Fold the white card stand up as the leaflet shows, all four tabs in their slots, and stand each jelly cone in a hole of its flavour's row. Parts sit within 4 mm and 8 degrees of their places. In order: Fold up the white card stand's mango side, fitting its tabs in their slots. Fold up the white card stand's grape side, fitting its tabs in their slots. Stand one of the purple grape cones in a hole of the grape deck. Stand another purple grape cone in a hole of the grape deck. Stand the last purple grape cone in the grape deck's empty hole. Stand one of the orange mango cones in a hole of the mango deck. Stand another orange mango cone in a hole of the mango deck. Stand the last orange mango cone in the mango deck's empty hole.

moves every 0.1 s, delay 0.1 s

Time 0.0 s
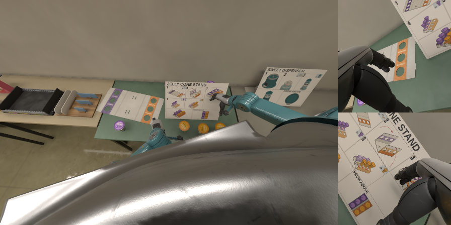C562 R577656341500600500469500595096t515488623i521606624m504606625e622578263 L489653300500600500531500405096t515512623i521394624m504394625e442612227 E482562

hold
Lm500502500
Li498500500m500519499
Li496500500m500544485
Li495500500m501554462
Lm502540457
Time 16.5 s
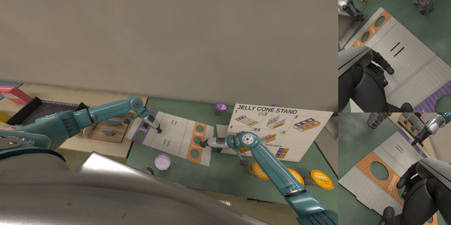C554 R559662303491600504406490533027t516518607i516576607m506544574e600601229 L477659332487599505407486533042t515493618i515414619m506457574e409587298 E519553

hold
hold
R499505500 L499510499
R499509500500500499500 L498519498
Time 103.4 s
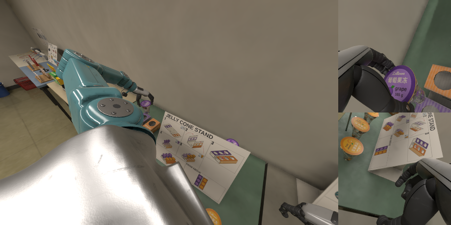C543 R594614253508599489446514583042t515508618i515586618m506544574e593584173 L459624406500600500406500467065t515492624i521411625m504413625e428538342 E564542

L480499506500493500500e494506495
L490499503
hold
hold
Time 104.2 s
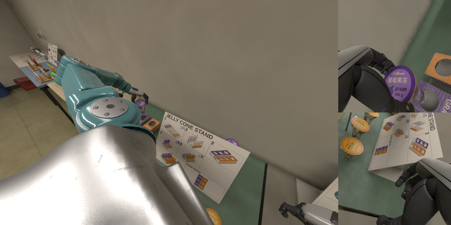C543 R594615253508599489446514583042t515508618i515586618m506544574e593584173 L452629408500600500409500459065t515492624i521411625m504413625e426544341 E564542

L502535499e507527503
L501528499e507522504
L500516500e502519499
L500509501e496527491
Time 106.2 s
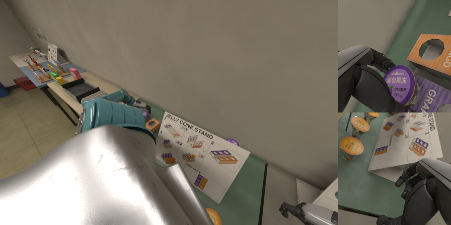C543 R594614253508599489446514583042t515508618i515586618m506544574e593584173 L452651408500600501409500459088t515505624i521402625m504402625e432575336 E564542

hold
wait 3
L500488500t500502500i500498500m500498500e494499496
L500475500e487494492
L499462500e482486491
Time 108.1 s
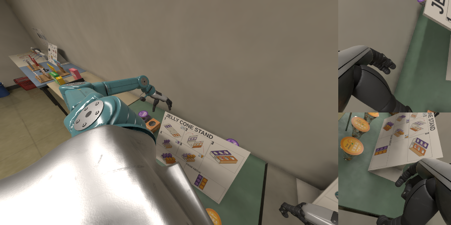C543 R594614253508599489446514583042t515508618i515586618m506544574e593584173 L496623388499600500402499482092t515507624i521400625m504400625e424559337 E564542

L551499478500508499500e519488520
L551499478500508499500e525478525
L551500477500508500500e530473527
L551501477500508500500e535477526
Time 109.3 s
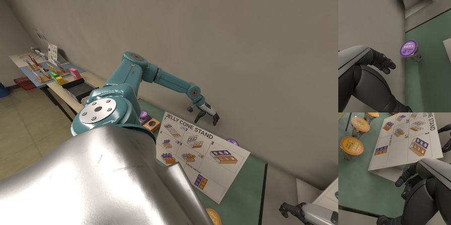C543 R594614253508599488446514583042t515508618i515586618m506544574e593584173 L560624359499600500402499517092t515507624i521400625m504400625e474544359 E564542

L551500478500509500500
L551500478500508499500
L551501477500508499500
L550507478500508499500
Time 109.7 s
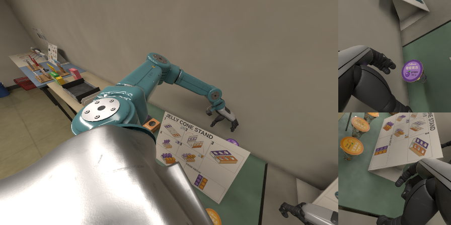C543 R594614253508599488446514583042t515508618i515586618m506544574e593584173 L582624350499600500404499530092t515507624i521400625m504400625e495546357 E564542

L546515480500507500500
L532528486500505500500
L518537492e525525485
L507534497501501499500
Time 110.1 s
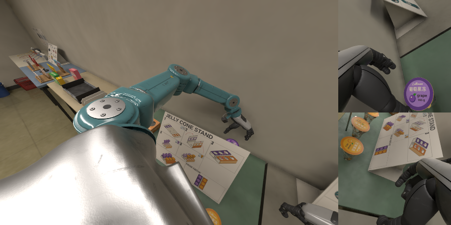C543 R594614253508599489446514583042t515508618i515586618m506544574e593584174 L595632344499600500407499537092t515507624i521400625m504400625e508553352 E564542

L502525500
L500513501
hold
hold
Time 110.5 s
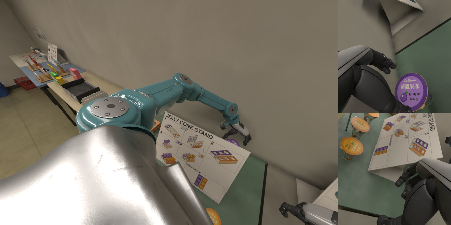C543 R594614253508599489446514583042t515508618i515586618m506544574e593584173 L597641343500600500407500537092t515507624i521400625m504400625e512560348 E564542

hold
L500511499
L500523498t500497500i500503500m500503500
L500527498t500491500i500508500m500508500
L500522499t500488500i500512500m500512500
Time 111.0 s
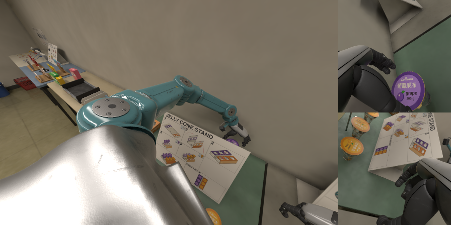C543 R594614253508599489446514583042t515508618i515586618m506544574e593584173 L597647343500600500407499537088t515505625i521402626m504402625e514565346 E564542

L500513500t500489500i500511500m500512500
Lt500493500i500505500m500507500
Lt500497500i500501500m500499500
L500500500t500493500i500503500m500499500
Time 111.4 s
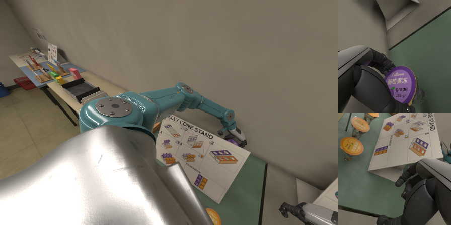C543 R594614253508599489446514583042t515508618i515586618m506544574e593584173 L597651342500600500407500537068t515495624i521412625m504412625e514568345 E564542

Lt500491500i500505500m500501499
Lm500501500
Lt501489500i499509500m500505500
hold
Li499509500
L500493500
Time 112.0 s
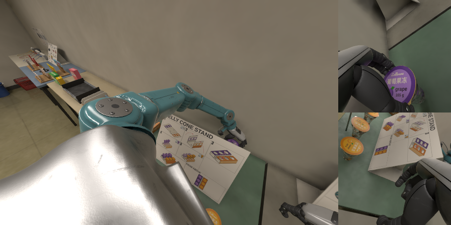C543 R594614253508599489446514583042t515508618i515586618m506544574e593584173 L597651342500600501407500537065t515493624i521412625m504414625e514568345 E564542

L500482500
L500469500e496475511
L500458500e494468513
L498452502e490466513
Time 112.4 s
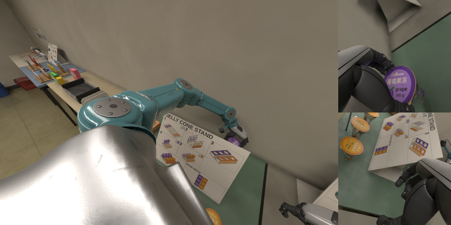C543 R594614253508599489446514583042t515508618i515586618m506544574e593584173 L597643343500600501407500537065t515493624i521413625m504414625e512559349 E564542

L492451505e484468514
L481457510e475471515
L468469518
L459479524
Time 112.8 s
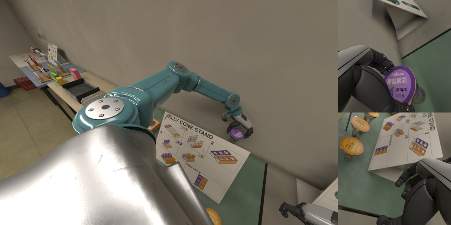C543 R594615253508599489446514583042t515508618i515586618m506544574e593584173 L591624346500600501407500537065t515493624i521413625m504414625e502548355 E564542

L454487527
L453490527
L453490527
L453490527
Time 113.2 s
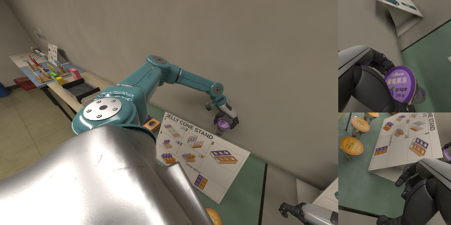C543 R594615253508599489446514583042t515508618i515586618m506544574e593584173 L573619357500600501407500537065t515493624i521413625m504414625e482546359 E564542

L453490528499500500500
L452491528
L453491528
L453490527
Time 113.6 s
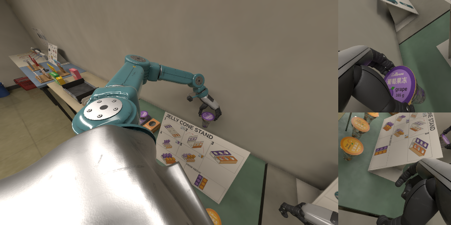C543 R594615253508599489446514583042t515508618i515586618m506544574e593584173 L553615368500600500407500537065t515493624i521413625m504414625e465546359 E564542

L453490527
L453490527
L453491528
L455491527
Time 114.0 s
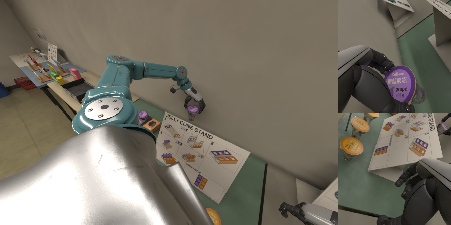C543 R594615253508599489446514583042t515508618i515586618m506544574e593584173 L533611380501600500407500537065t515493624i521413625m504414625e452545355 E564542

L457491525
L465492520
L474494515
L485497509
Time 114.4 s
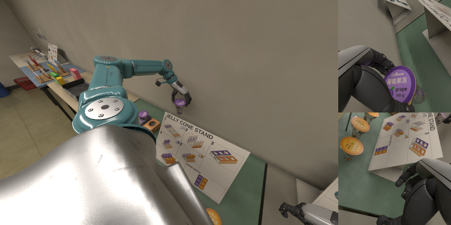C543 R594615253508599489446514583042t515508618i515586618m506544574e593584173 L517608389501600500407501537065t515493624i521413625m504414625e446544353 E564542

L493499504
hold
hold
L501499500
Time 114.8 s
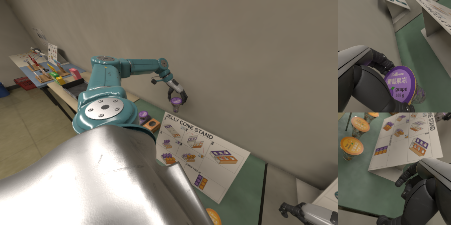C543 R594615253508599489446514583042t515508618i515586618m506544574e593584173 L514607391500600500407500537065t515493624i521413625m504414625e445544353 E564542

hold
hold
hold
L501499500
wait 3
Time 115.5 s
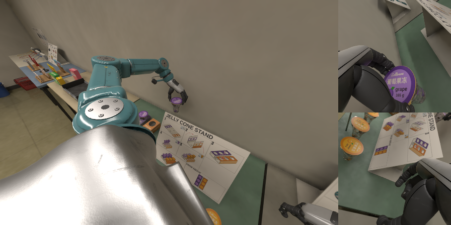C543 R594615253508599489446514583042t515508618i515586618m506544574e593584173 L514607391500600500407500537065t515493624i521413625m504414625e446544353 E564542

B497502502
B490506507
Lt499489499i500508500 B479512514
B467518520
B458522526
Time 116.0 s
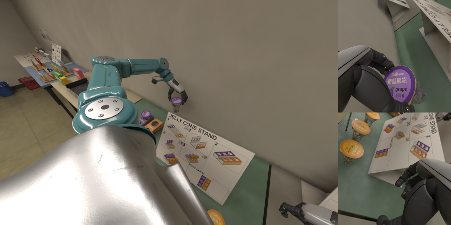C543 R594615253507599489446514583042t515508618i515586618m506544574e590584175 L514607391500600500407500537065t514493624i521413625m504414625e441544353 E564542

B451526531
Lt501489500 B446528534
B444529535
B445529535
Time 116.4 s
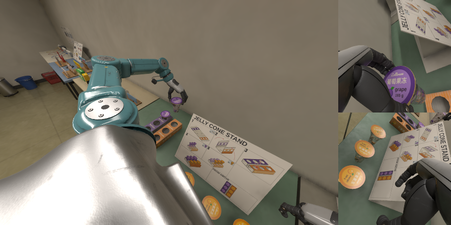C543 R594615253508599488446514583042t515508618i515586618m506544574e590584175 L514607391500600500407500537065t514493624i521413625m504414625e440544352 E564542

B448528534
B453525530
B460521525
B469516520
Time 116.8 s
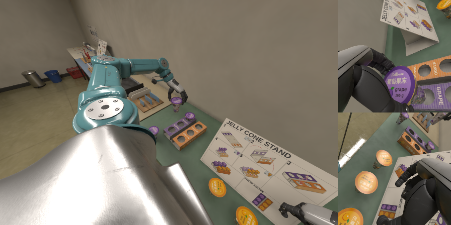C543 R594615252508599488446514583042t515508618i515586618m506544574e593584173 L514607391500600500407500537065t514493624i521413625m504414625e446544353 E564542

Lt502489500 B480510514
B491505506
hold
hold
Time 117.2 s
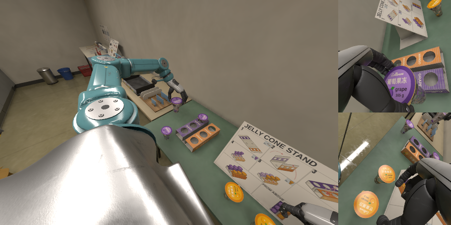C543 R594615253508599488446514583042t515508618i515586618m506544574e594584173 L514607391501600500407500537065t515493624i521413625m504414625e446544353 E564542

hold
hold
hold
hold
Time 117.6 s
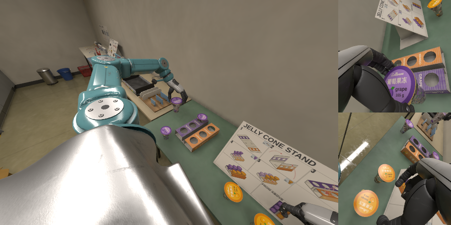C543 R594615253508599489446514583042t515508618i515586618m506544574e593584173 L514607391500600500407500537065t515493624i521413625m504414625e446544353 E564542

hold
E495500
E474502
E443505
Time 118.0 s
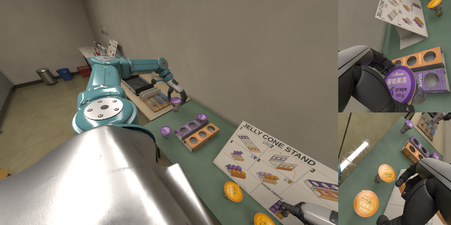C543 R593615255508599489444514581042t515508618i515586618m506544574e595584176 L509607391500600500406500534065t515493624i521413625m504414625e442544351 E562543

E414508
E399509
E406509
E432506
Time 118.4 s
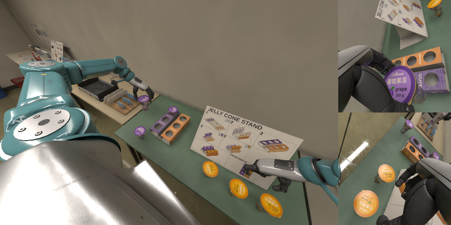C545 R577614288512599493417514554042t515508618i515586618m506544574e608583215 L448606382500600500400500496065t515493624i521413625m504414625e401544320 E540545

hold
hold
hold
hold
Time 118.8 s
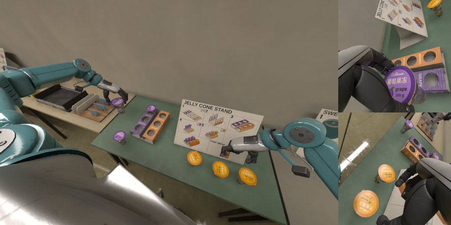C545 R569614297513599494411514543042t515508618i515586618m506544574e609583229 L428606374500600500401500484065t515493624i521413625m504414625e390543306 E533545

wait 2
R501500498 L502500501
R507500491 L508504504
R515500481 L517510507
R523500470 L527515511
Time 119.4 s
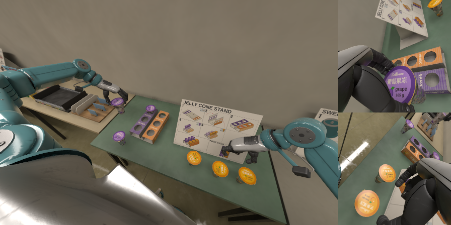C545 R571614295513599494411514543042t515508618i515586618m506544574e611583225 L430607375500600500401500483065t515493624i521413625m504414625e392544308 E533545

R528500462 L534520515
R532500458 L538522517
R533500457 L539523518
R533500456 L537521517
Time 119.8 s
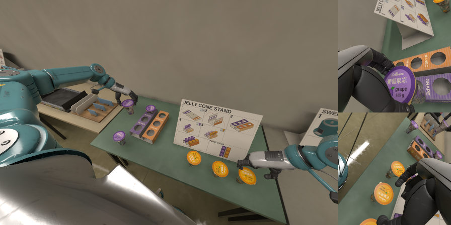C545 R581614281513599495411514543042t515508618i515586618m506544574e617582211 L442615381500600500401500484065t515493624i521413625m504414625e398546316 E533545

R533500456 L533519514
R533500456 L525514511501499500500
R532500456 L517509508
R530500459 L508504504
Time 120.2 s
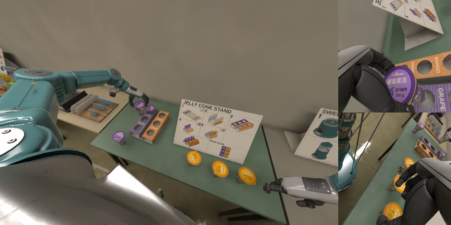C545 R596614261512599495411514543042t515508618i515586618m506544574e622571184 L457623387500600500401500483065t515493624i521413625m504414625e409550325 E533545

R528500463 L503501501500500500500
R522500472
R515500480
R508500490
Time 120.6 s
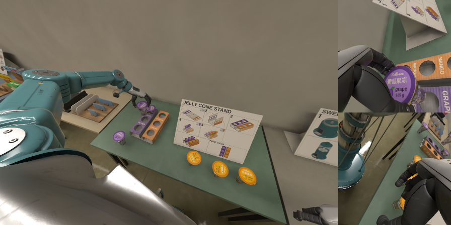C545 R606614248512599495411514543042t515508618i515586618m506544574e622561173 L459624388500600500402500483065t515493624i521413625m504414625e410550326 E533545

hold
hold
hold
L499509500
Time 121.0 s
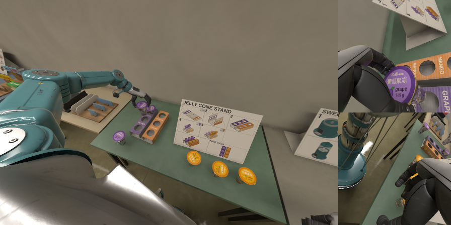C545 R608614245512599494411514543042t515508618i515586618m506544574e622559170 L458624388500600500401500483065t515493624i521413625m504414625e410550325 E533545

L498521501
L498532501
L499536501e515517507
L499536500
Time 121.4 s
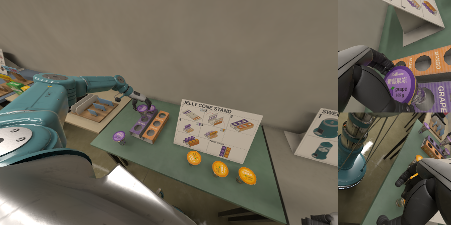C545 R608614245512599494411514543042t515508618i515586618m506544574e622559170 L458636388500600500401500483065t515493624i521413625m504414625e414556327 E533545

L500532500
L500525500
L500518500e508518499
L499514500e506516498
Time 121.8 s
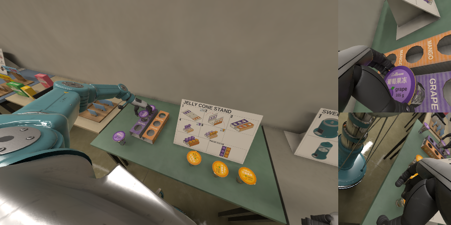C545 R608614245512599494411514543042t515508618i515586618m506544574e622559170 L458647388500600500401500483065t515493624i521413625m504414625e419564328 E533545

L499513499t500492500i500506500m501503499e506512499
L500507500t500497500i500502500m500501500e504506500
Lt500501500i500499500m500499500
Lt500501500i500498500m500498500
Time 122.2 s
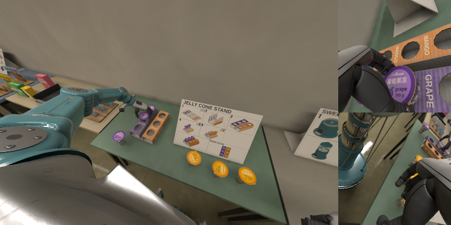C545 R608614245512599494411514543042t515508618i515586618m506544574e622559171 L458651388500600500401500483066t515494624i522412625m504414625e421567328 E533545

Lt500502500i500498500m500498500
Lt500502500i500498500m500497500
Lt500506500i500495500m500494500
Lt500510500i500491500m500490500
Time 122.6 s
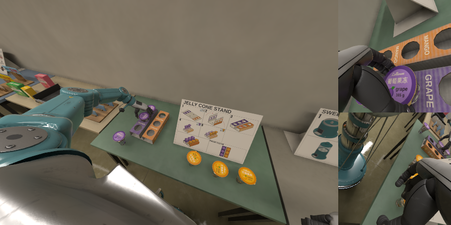C545 R608614245512599494411514543042t515508618i515586618m506544574e622559171 L458651388500600500402500483074t515498624i522409625m504410625e421567328 E533545

Lt500508500
Lt500504500
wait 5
Lt500499500
hold
hold
L500489500t500502500i499498500m500498500
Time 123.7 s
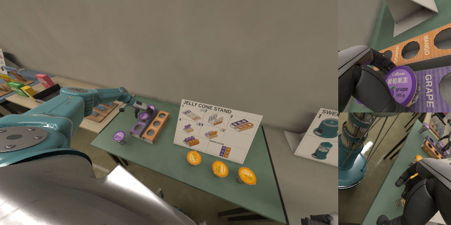C545 R608614245512599494411514543042t515508618i515586618m506544574e622559171 L458651388500600500402500483088t515504624i522401625m504402625e421567328 E533545

L499478498
L493469490i500499500
L486469480
L477479470
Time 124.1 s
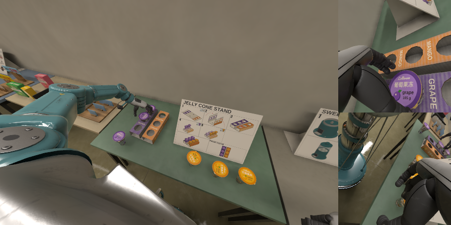C545 R608614245512599494411514543042t515508618i515586618m506544574e622559171 L457643386500600500402500483092t515506624i521399625m504400625e414561326 E533545

L471492462
L469500458
L469503458
L468503458
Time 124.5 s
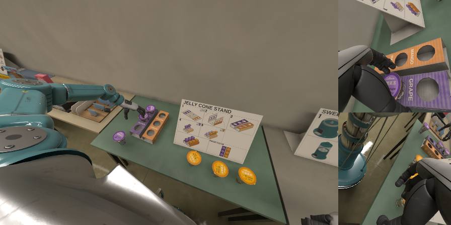C545 R608614245512599494411514543042t515508618i515586618m506544574e622559171 L444638370500600501402500483092t515507624i521400625m504400625e395550312 E533545

L468503458
L471503460
L474503465
L480502474e490490484
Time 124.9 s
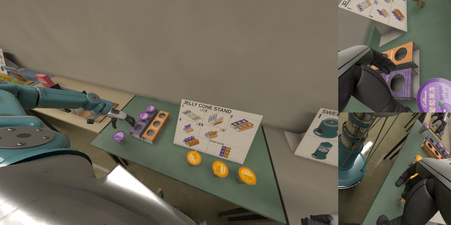C545 R608614245512599494411514543042t515508618i515586618m506544574e622559171 L433639355500600500402500483092t515507624i521400625m504400625e389543305 E533545

L486502482
L493501491
R500500500
hold
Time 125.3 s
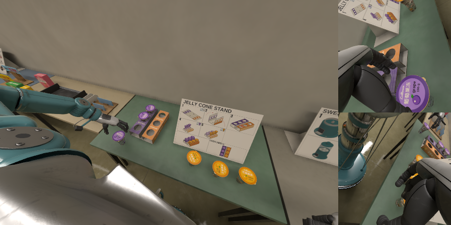C545 R608613245513599494411514543042t515508618i515586618m506544574e622558170 L426638346500600500402500483092t515507624i521400625m504400625e386539299 E533545

hold
hold
L500508500
L500516500
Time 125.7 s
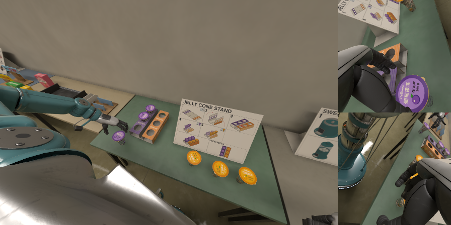C545 R608613245513599494411514543042t515508618i515586618m506544574e622558170 L426639346500600500402500483092t515507624i521400625m504400625e386539299 E533545

L500521500
L500521500t500496500i500504500m500503500
L500519499t500490500i500509500m500508500
L500515499t500487500i500512500m500512500
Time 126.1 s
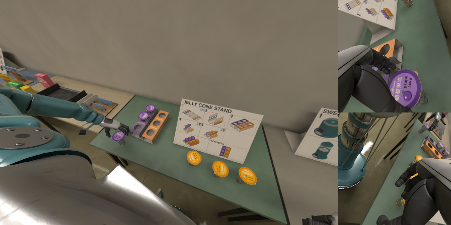C545 R608613245512599494411514543042t515508618i515586618m506544574e622558170 L426647346500600500402500483087t515504624i521403625m504402625e388543303 E533545

L500508500t500487500i500512500m500512500
Lt500494500i500505500m500510500
Lt500501500i500499500m500505500
Lt500496500i500502500m500499500
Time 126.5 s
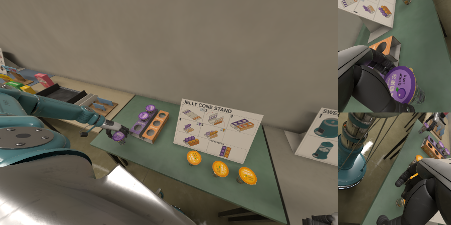C545 R608613245512599494411514543042t515508618i515586618m506544574e622558170 L426650346500600500402500483067t515495624i521412625m504414625e389545305 E533545

Lt500490500i500505500m501500500
Lt500486500i500508500m500502500
Lm500504499
Li499508500
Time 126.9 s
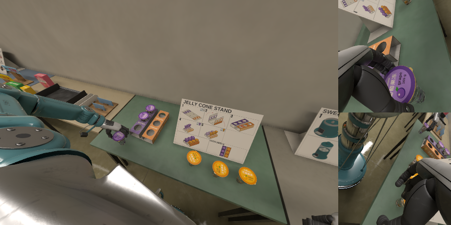C545 R608613245512599494411514543042t515508618i515586618m506544574e622558170 L426650346500600500402500483065t515492624i522412625m504413625e389545305 E533545

Lt501489500
L500493500
L500481500
L500467500
